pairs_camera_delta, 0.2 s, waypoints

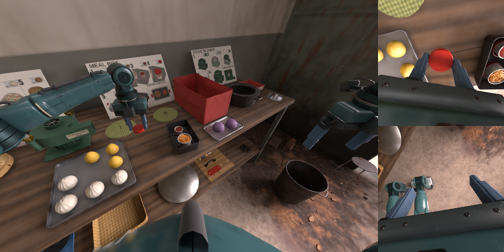R 392 50 348, 0 76 65, 100 1 -1, 110. L -211 2 523, 0 77 64, 99 -9 11, 47. Base. Head 1 40. Camera 438, 0 -76 -65

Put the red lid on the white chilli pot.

L: position x=+31 y=-9 z=+11 rotation rx=+0.4 ry=+0.6 rz=+0.1 grip=-10 | base forward=+0 left=+1 turn_left=+0.0 | head pan=+0.1 tilt=+0.0
